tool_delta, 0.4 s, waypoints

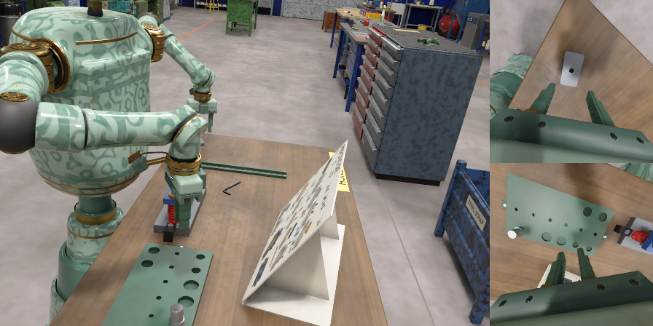R -92 499 775, 0 100 1, -41 -1 91, 23. L -123 595 1589, 1 100 -2, 96 0 29, 60. Base. Camera 663, 4 42 91, 100 -9 0

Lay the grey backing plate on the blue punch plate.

R505485499501500500500 L537493531500500496500
